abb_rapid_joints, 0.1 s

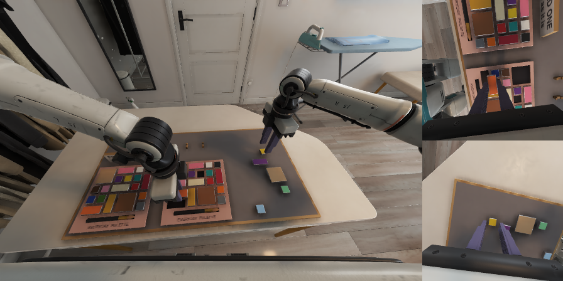R joints 78 43 -82 94 -98 91 -48, 492 -217 861, 0 0 -100, -99 -16 0, 36. L joints 111 28 -121 130 -88 63 13, 306 104 860, 0 0 -100, 99 10 0, 24. Torso joints 338. Base. Head 0 50. Camera 147 0 1303, 64 0 -76, 0 -100 0
T_ROB_R: MoveAbsJ [78.5,42.5,-81.7,93.9,-98.5,91.2,-48.4], vmax, fine, tool0;
T_ROB_R: g_MoveTo 36.1;
T_ROB_L: MoveAbsJ [111.3,28.0,-120.6,130.4,-88.2,62.8,12.8], vmax, fine, tool0;
T_ROB_L: g_MoveTo 24.2;
Set_torso [338.3];
Set_base [0.0,0.0,0.0];
Set_head [0.0,49.9];

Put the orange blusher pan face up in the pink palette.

T_ROB_R: MoveAbsJ [78.4,42.6,-81.8,94.0,-98.7,91.0,-48.5], vmax, fine, tool0;
T_ROB_L: MoveAbsJ [111.7,28.9,-122.2,134.2,-90.3,61.7,14.8], vmax, fine, tool0;
T_ROB_L: g_MoveTo 18.2;
Set_torso [339.9];
